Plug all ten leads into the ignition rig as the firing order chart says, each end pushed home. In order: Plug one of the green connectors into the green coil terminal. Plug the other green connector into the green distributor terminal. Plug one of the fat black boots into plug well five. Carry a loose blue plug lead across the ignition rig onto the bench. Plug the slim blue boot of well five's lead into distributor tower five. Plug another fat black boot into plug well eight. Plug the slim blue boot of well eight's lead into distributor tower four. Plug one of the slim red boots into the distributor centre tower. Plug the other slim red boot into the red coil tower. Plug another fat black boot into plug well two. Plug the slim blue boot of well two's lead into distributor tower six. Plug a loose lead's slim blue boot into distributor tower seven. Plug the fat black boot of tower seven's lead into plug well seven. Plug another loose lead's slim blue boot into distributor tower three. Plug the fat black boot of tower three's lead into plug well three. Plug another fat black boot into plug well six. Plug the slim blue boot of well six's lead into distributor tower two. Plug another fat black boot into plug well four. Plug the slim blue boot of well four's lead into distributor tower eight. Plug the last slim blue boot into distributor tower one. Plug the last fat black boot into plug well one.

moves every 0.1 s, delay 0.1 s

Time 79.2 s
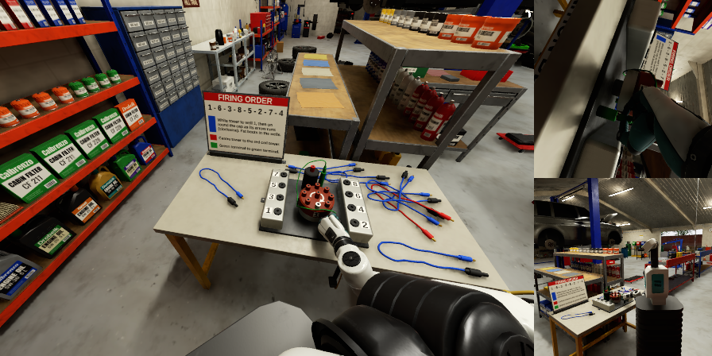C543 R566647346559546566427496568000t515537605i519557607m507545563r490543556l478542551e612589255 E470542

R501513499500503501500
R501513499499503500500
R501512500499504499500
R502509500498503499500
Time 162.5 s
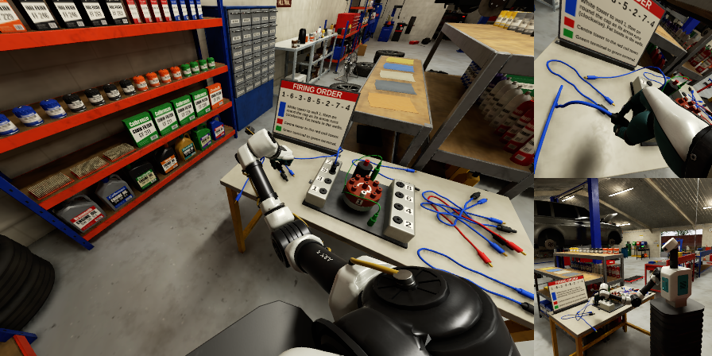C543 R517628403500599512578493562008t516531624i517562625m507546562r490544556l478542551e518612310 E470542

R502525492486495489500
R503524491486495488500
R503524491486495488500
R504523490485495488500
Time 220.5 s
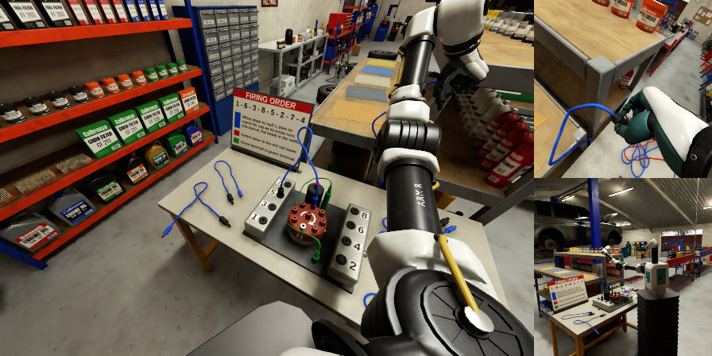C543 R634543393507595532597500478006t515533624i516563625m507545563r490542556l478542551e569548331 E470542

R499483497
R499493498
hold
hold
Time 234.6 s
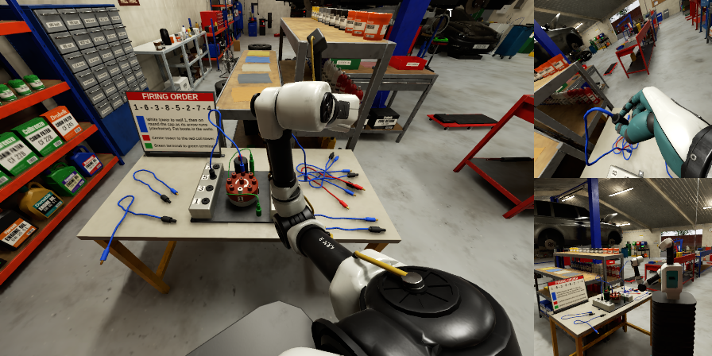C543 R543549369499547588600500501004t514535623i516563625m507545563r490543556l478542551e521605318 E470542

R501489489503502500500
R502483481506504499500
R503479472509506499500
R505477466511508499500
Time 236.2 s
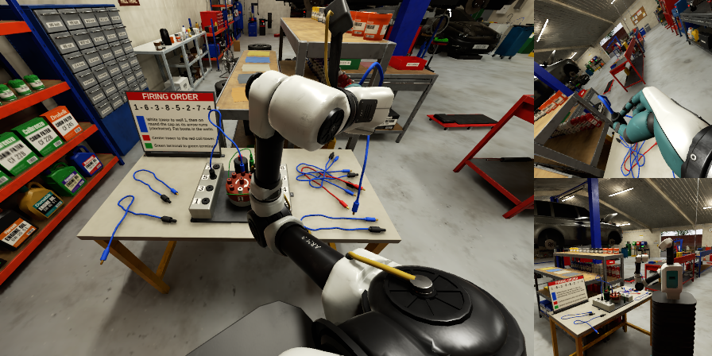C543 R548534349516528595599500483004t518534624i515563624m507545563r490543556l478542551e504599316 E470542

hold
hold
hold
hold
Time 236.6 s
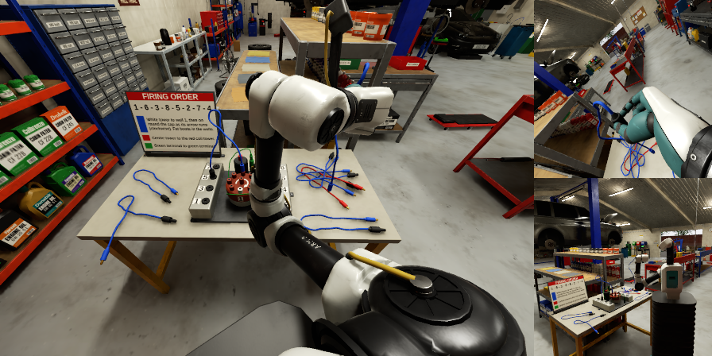C543 R548534349516528595599500483004t516535624i515563624m507545563r490543556l478542551e504599316 E470542

hold
hold
hold
hold
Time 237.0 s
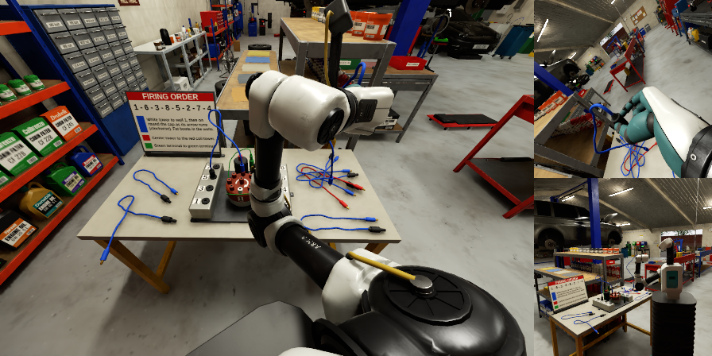C543 R548534349516528595599500483004t515535623i515563624m507545563r490543556l478542551e504599316 E470542

hold
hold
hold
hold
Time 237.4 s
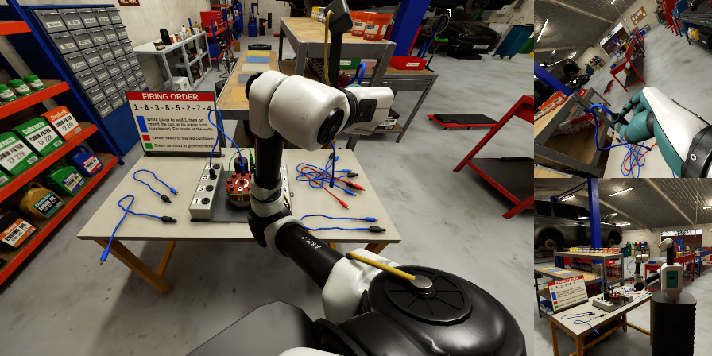C543 R548534349516528595599500483004t515535623i515563624m507545563r490543556l478542551e504599316 E470542

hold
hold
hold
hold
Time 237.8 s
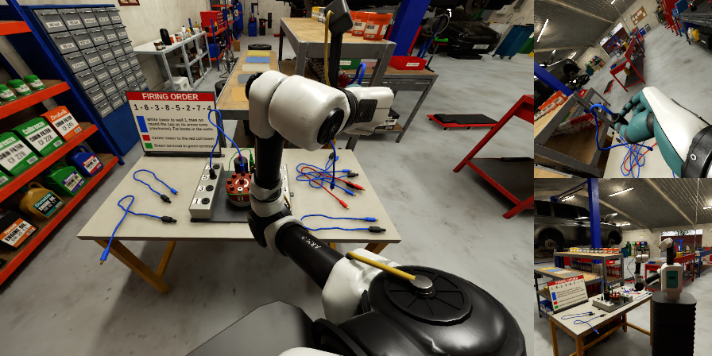C543 R548534349516528595599500483004t515535623i515563624m507545563r490543556l478542551e504599316 E470542

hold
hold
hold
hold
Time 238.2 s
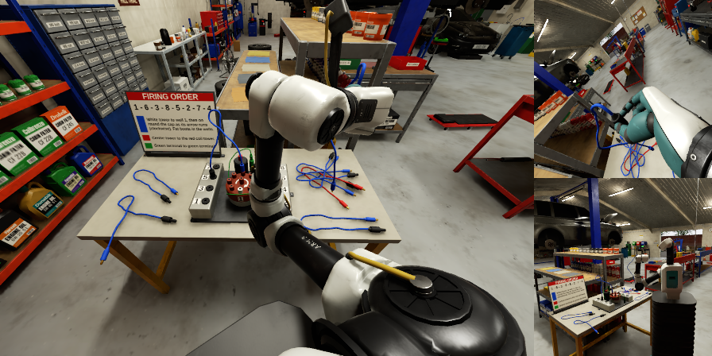C543 R548534349516528595599500483004t515535623i515563624m507545563r490543556l478542551e504599316 E470542

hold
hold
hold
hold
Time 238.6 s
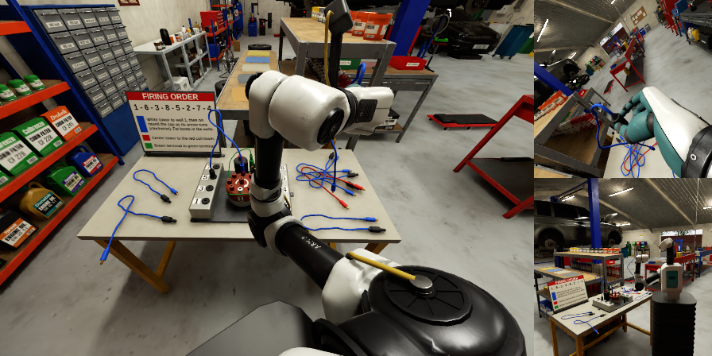C543 R548534349516528595599500483004t515535623i515563624m507545563r490543556l478542551e504599316 E470542

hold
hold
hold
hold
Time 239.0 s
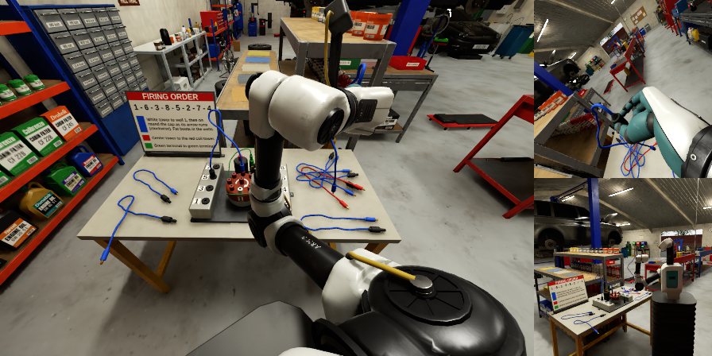C543 R548534349516528595599500483004t515535623i515563624m507545563r490543556l478542551e504599316 E470542

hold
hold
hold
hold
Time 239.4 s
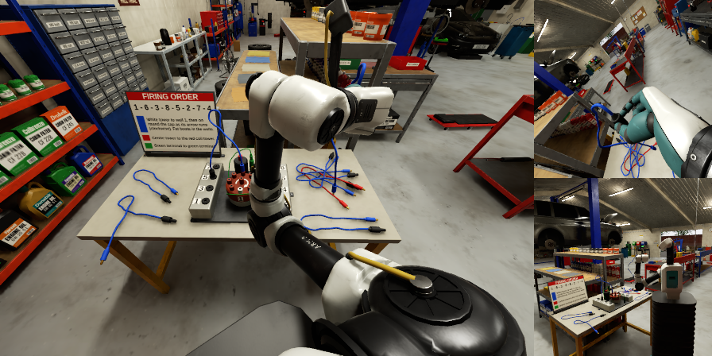C543 R548534349516528595599500483004t515535623i515563624m507545563r490543556l478542551e504599316 E470542

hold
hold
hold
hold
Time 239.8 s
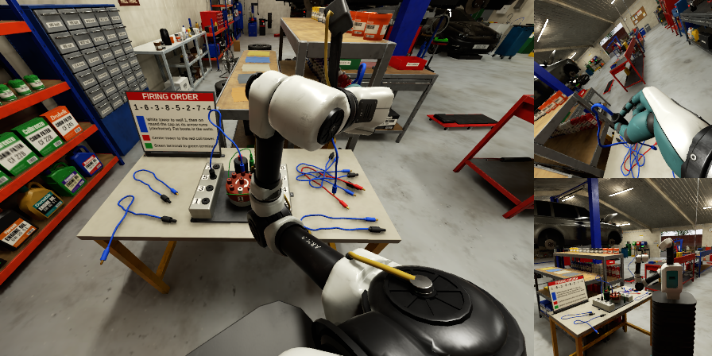C543 R548534349516528595599500483004t515535623i515563624m507545563r490543556l478542551e504599316 E470542

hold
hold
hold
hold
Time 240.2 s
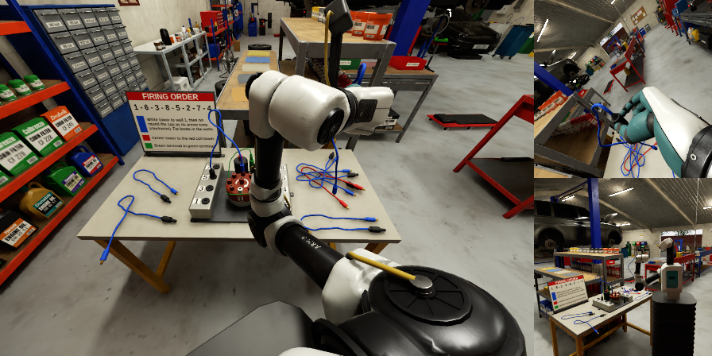C543 R548534349516528595599500483004t515535623i515563624m507545563r490543556l478542551e504599316 E470542

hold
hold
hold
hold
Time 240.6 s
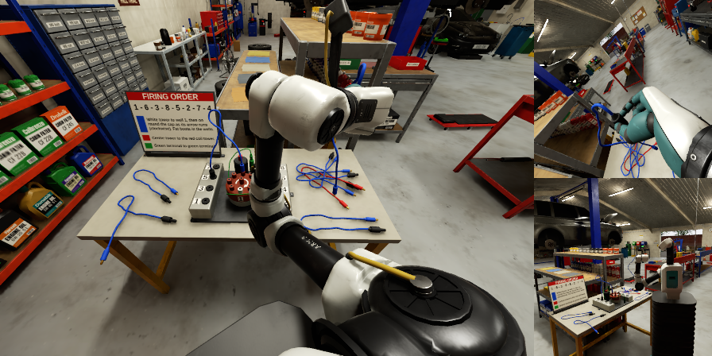C543 R548534349516528595599500483004t515535623i515563624m507545563r490543556l478542551e504599316 E470542

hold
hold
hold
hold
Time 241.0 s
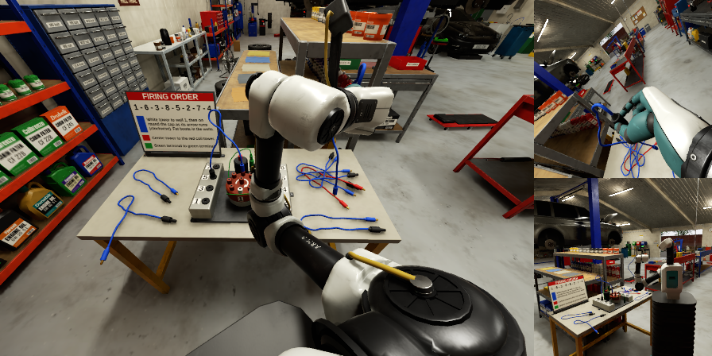C543 R548534349516528595599500483004t515535623i515563624m507545563r490543556l478542551e504599316 E470542

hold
R495508503
R491520509500499499500
R486533515500497499500
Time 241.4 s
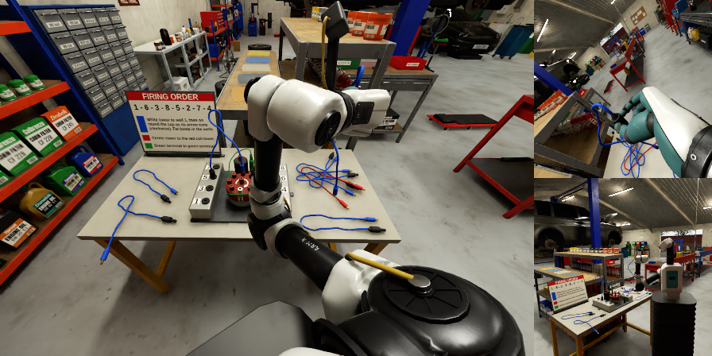C543 R546538351516528595599500484004t515535623i515563624m507545563r490543556l478542551e504603313 E470542

R484540518500495500500
R483544520499493500500
R483545520499493500500
R483545521499495500500
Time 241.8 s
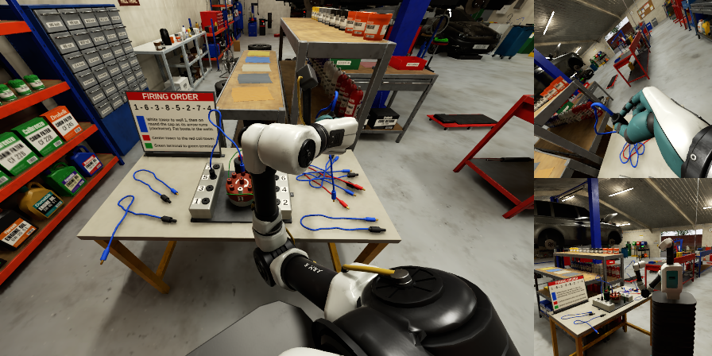C543 R539556360508529595600500492004t515535623i515563624m507545563r490543556l478542551e510620297 E470542

R482544523499496500500
R482540529499495500500
R483535534498493500500
R485531539497491500500
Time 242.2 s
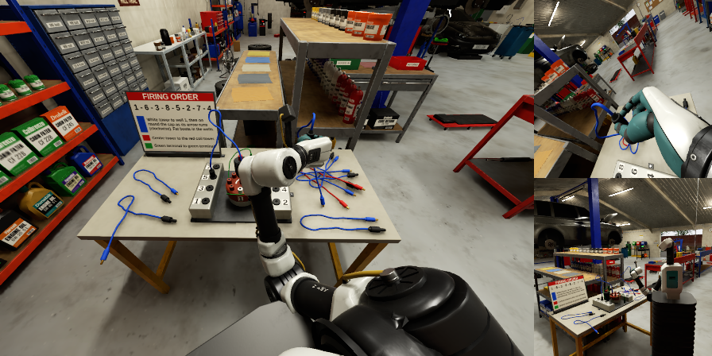C543 R532573372501531595600500499004t515535623i515563624m507545563r490543556l478542551e517627287 E470542

R486529541497489501500
R485529541497489501500
R485529540497489501500
R485528540497489500500
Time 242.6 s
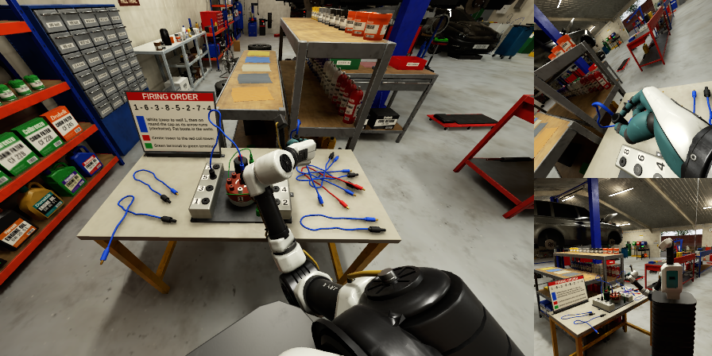C543 R526587389487535593599501513004t515535623i515563624m507545563r490543556l478542551e526628290 E470542

R486529540497489500500
R488530539497490500500
R489533538498490501500
R489536534500489503500
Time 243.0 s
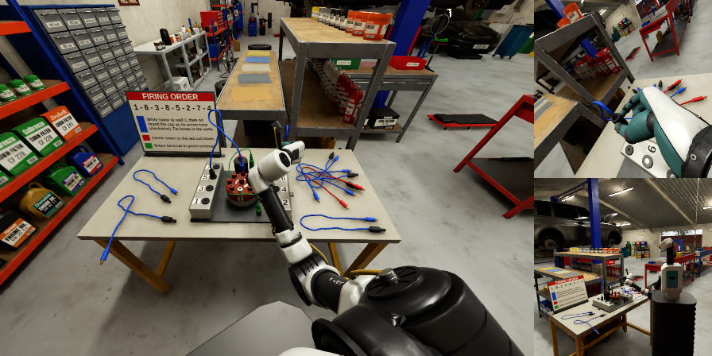C543 R521601406474538588596503527004t515535623i515563624m507545563r490543556l478542551e532626294 E470542

R489540529502489504500
R490544522504491505500
R490546517504493505500
R491538511502495503500
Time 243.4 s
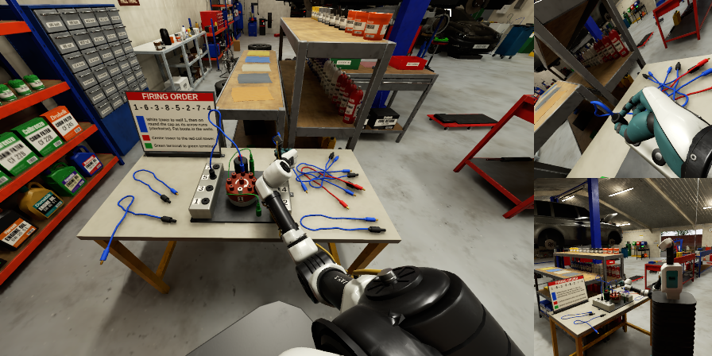C543 R517619416460533586592508539004t515535623i515563624m507545563r490543556l478542551e536627293 E470542

R493525507501497501500
R496511503
hold
Rt505536481i509458474
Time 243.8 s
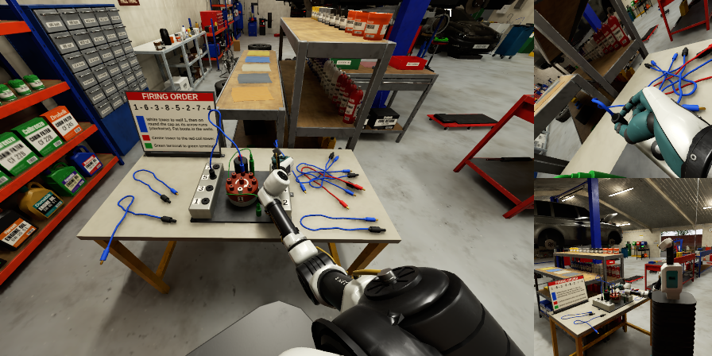C543 R515627418458532585591509542004t515535623i515563624m507545563r490543556l478542551e536627293 E470542

hold
hold
hold
hold
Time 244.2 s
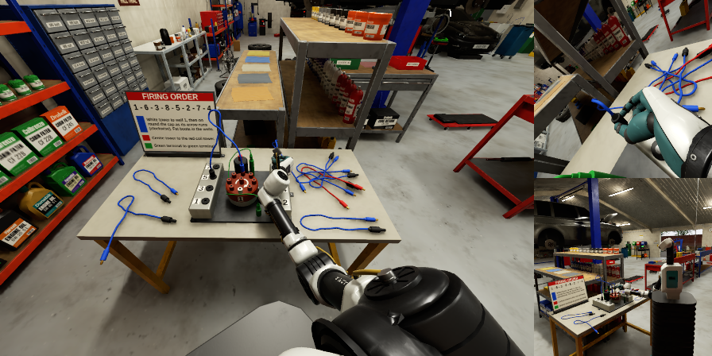C543 R515627418458532585590509542004t516535624i515563624m507545563r490543556l478542551e536627293 E470542

R500497499
R501497500
hold
R500498499
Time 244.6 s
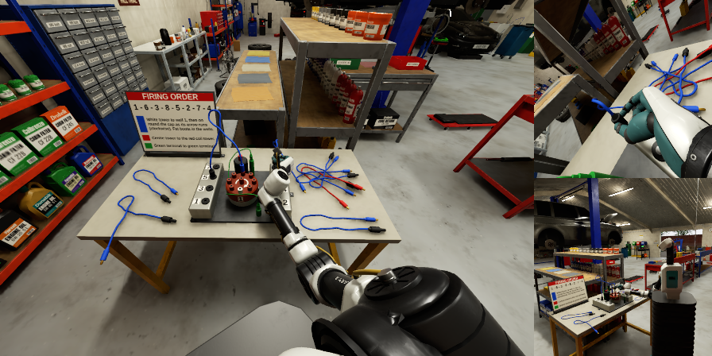C543 R515626418458532585590509542004t516535624i515563624m507545563r490543556l478542551e536627293 E470542

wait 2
R499500497499500495500
R499502497498500490500
R499504497498500492500
R499506498
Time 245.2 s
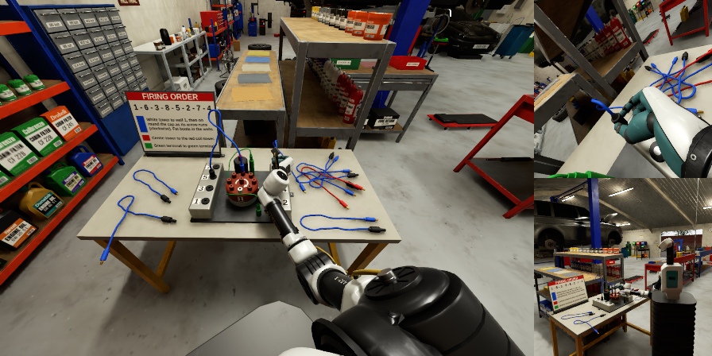C543 R515628418461537584591502542004t516535624i515563624m507545563r490543556l478542551e535627293 E470542

R500506498
R500505499
R500502499
R499502499
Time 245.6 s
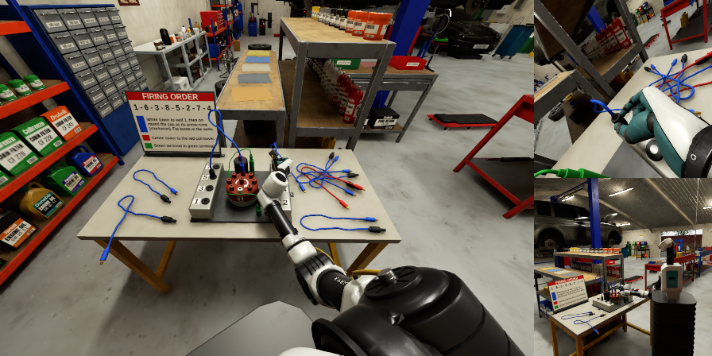C543 R515631418461538584591501542004t516535624i516563624m507545563r490543556l478542551e535627293 E470542

hold
R499499498
hold
hold
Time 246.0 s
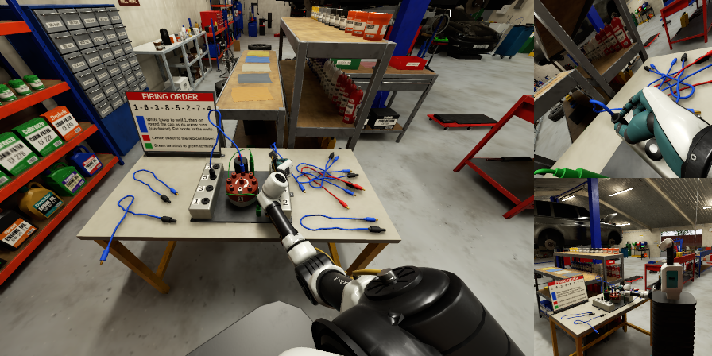C543 R515631418461538584591501542004t516535624i516563624m507545563r490543556l478542551e535627293 E470542

hold
hold
hold
hold
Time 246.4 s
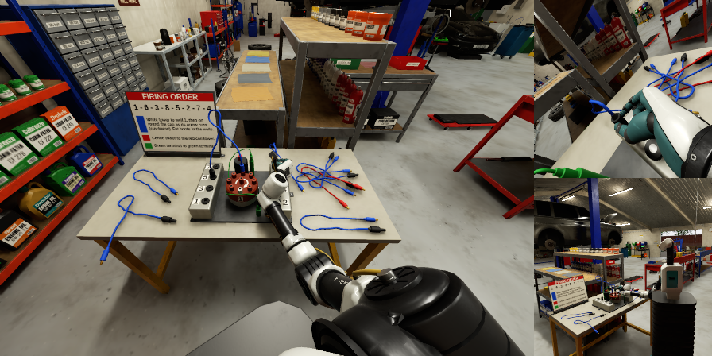C543 R515631418461538584591501542004t516535624i516563624m507545563r490543556l478542551e535627293 E470542

hold
hold
hold
hold
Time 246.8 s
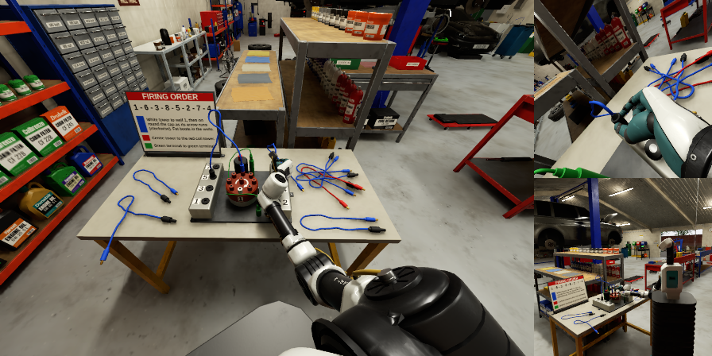C543 R515631418461538584591501542004t516535624i516563624m507545563r490543556l478542551e535627293 E470542

hold
hold
R500497499495500497500
R499497500489501494500
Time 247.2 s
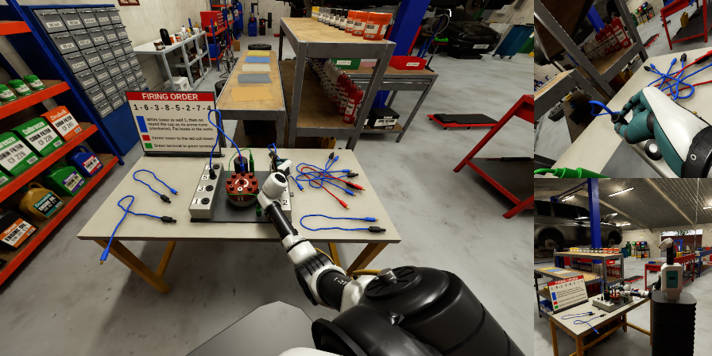C543 R515631418461539584591501542004t516535624i516563624m507545563r490543556l478542551e534627293 E470542

R498496500486501493500
R498497500485501493500
R499497499485501493500t504534483i508461477
R499497499485501493500t503527488i506467483r500500499
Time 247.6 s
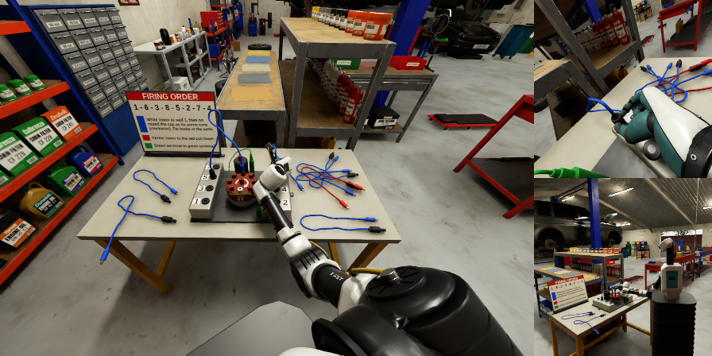C543 R515631418467557575592501540004t516534624i516563624m507545563r490543556l478542551e530623298 E470542

R499497499485501494500t503531485i507463480
R498498500485501494500t504536482i508461477
R498498501485501493500t504539480i508460476
R498499501486502494500i508461476
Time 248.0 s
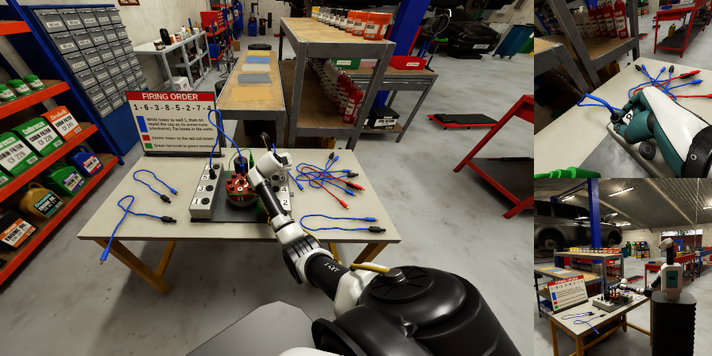C543 R515631418473574562592501539004t517533624i516561624m507545563r490543555l478542550e524618305 E470542

R498504499491504496500
R498509498496506498500
R498513497499507498500
R497516497499509499500
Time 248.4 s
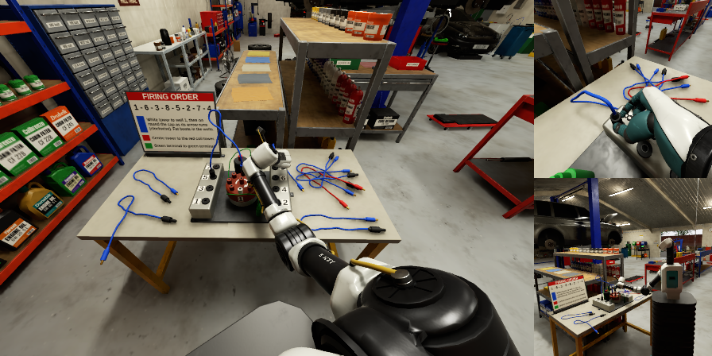C543 R515632419480581555594500533004t519534624i516560624m507545563r490543555l478542550e520614309 E470542

R496519497499510499500
R493512503501510500500t505527484i505474485r499500500
R493507504500510500500t505522488i504478489m500500501r500500501l500500501
R494501503500510501500t502496504i498512504m499498512r500497511l501497509
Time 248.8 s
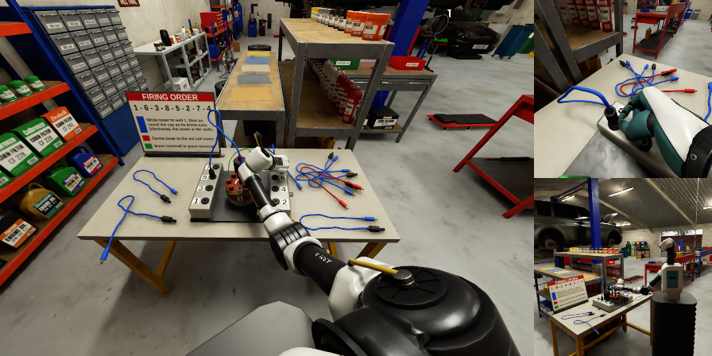C543 R515637417490582557598499520000t513545620i517552621m507545562r490543555l478542550e516612310 E470542

R495499504t502496504
R496496505501502502500t502498503
R500491504t502503499i500497499r500500502
R501488501t504522490i503477492m500500498r500501498l500501499
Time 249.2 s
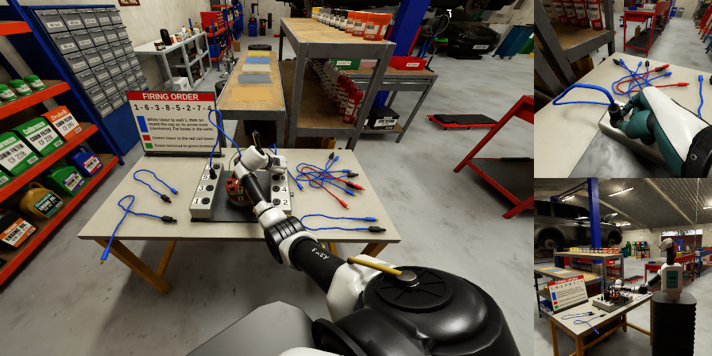C543 R514637418492582557599501512000t512541624i515564625m506543574r490540566l479539559e515610311 E470542

R501488500t508535479i507463481m500500497r500500497l501500497
Rt509539475i508461477m500500497r500500497
Rt508531481i507470482m500500497r500500497l501500497
Rt509530481i506470481m500500497r500500497
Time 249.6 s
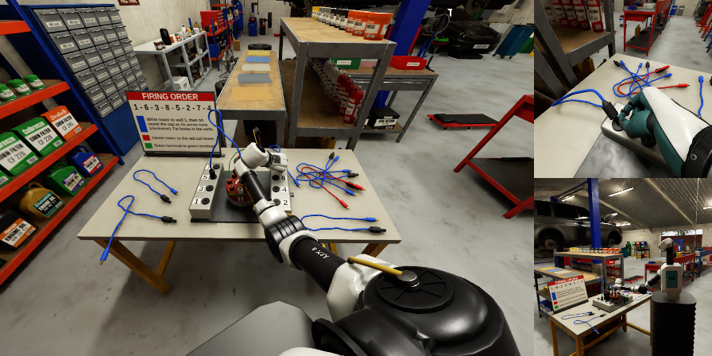C543 R514635418492582557599501512000t510550620i517554623m506543571r490540563l479539557e515610311 E470542

Rt506489507i497510506m500500504r500500504l500500503
Rt506488507i497516509
Ri497513507
Ri499505504
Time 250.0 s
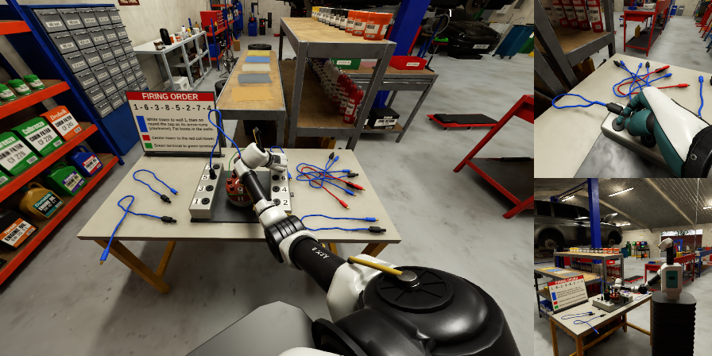C543 R514635418492582557599501512000t508551621i518548622m506544573r490540566l479539559e515610311 E470542

Rm500500501
Rt507492503i500504503
Rt506497501i500503500m500500499r500500499
Ri500503501m500500497r500500497l500500498
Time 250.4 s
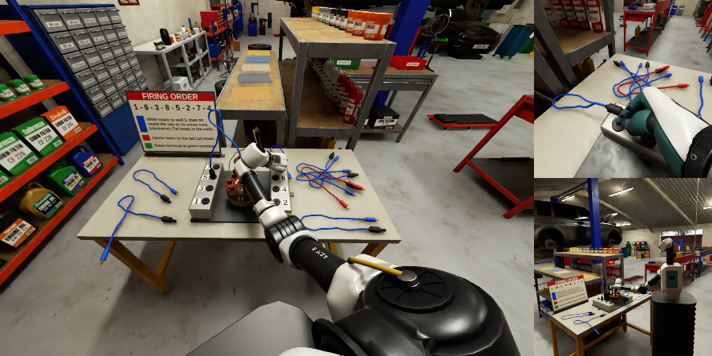C543 R514635418492581557599501512000t508549622i518546624m506544574r490540566l479539559e515610311 E470542

Ri500504501
Rm500500497r500500497l500500497
R500491494t505497501i501504502m500500497r500500497
R501480488r500501498l500501498
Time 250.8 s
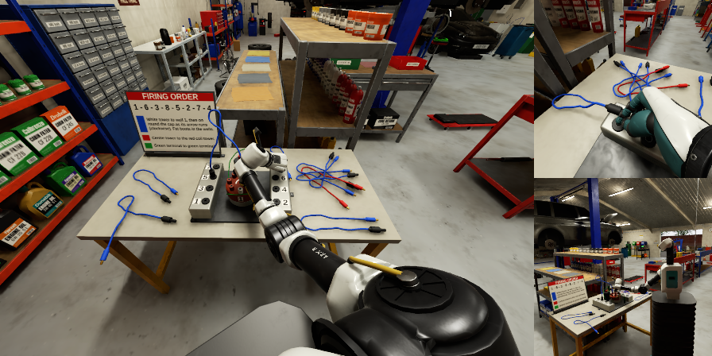C543 R514635418492581557599501512000t508549621i519546623m506544571r490540563l479539557e515610311 E470542

R502471484r500501498
R502469482i501504501m500500499
R502469482t504495502i501505502
R502469483t503490502i500509502m500500502r500500502l500500502
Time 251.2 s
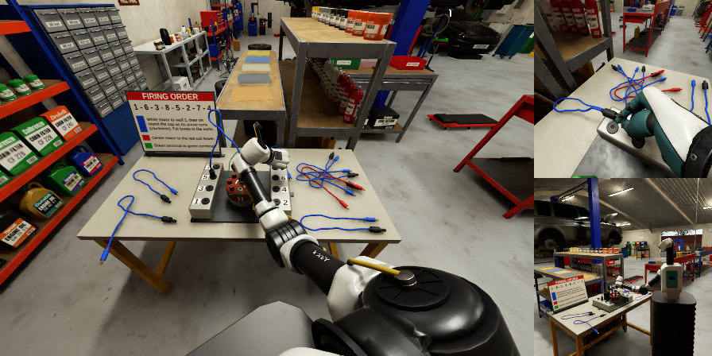C543 R515624412492581558599501512000t509549621i520546624m506544569r490541561l479540555e515613308 E470542

R502476487t503485502i500514503m500500505
R501488493t502485502i499517504m500500505
R500496497t502489501i499513502r500500502l500500502
Rt501496501i499507501
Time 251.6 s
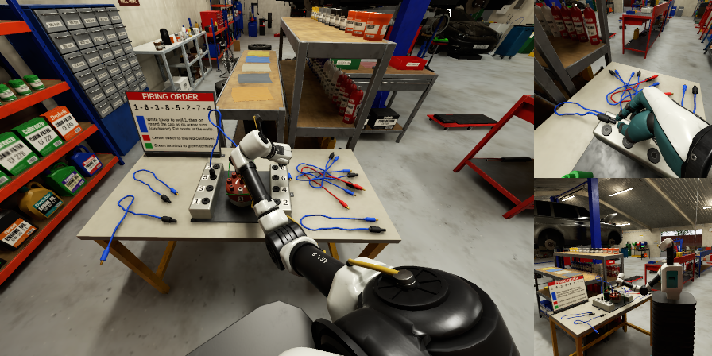C543 R516617408492581557599501512000t511535623i519556627m506544573r490541563l478540557e515613308 E470542

Rt502499501i499504500m500500501r500500502
R501496499500499500500t502496501i498509500r500500502
R504487499500497500500t502487500i498518499l500499501
R510478500499493499500t501488500i498517499r500499501
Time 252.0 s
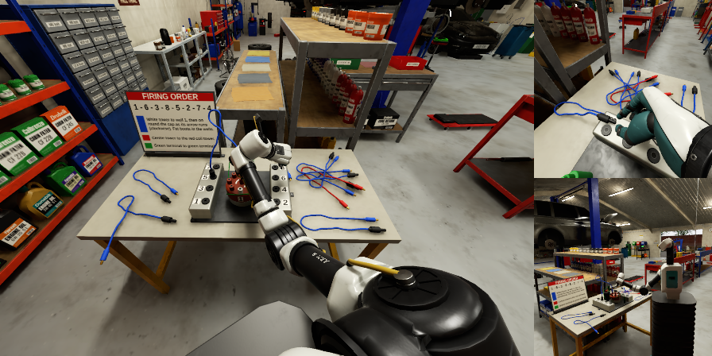C543 R516616408492582557599501513006t513531624i518559628m506544574r490541565l478540558e516613308 E470542

R517473500498488499500
R522472500498484498500t501497501i499504499l501500500
R524472500498482498500i499501499
R524472500497482498500t501500501i499499499
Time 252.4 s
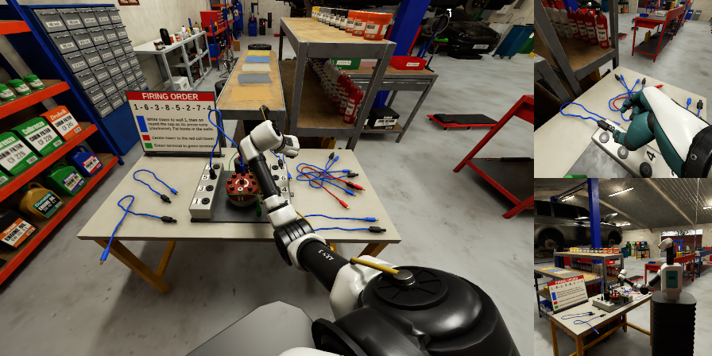C543 R523606408483583553595500531024t514520624i516574626m506544574r490540566l479539559e526613312 E470542

R524471499497482498500
R524471498497482498500
R524470498498481499500
R524470499498482499500
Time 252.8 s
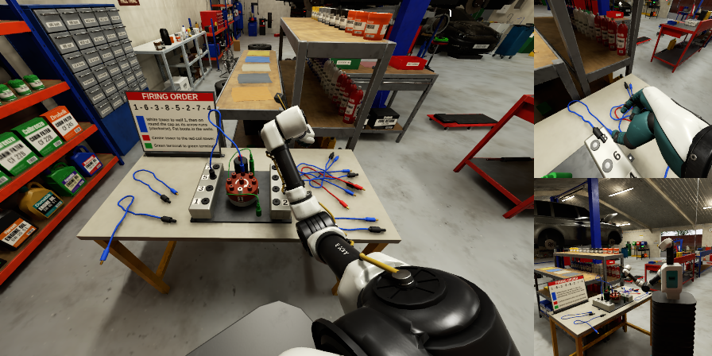C543 R532596408473586544584499554023t515520625i515573625m506544574r490540566l479539559e543608316 E470542

R523470499498482498500
R523470499497482498500
R522471498497482497500
R522471498498482497500
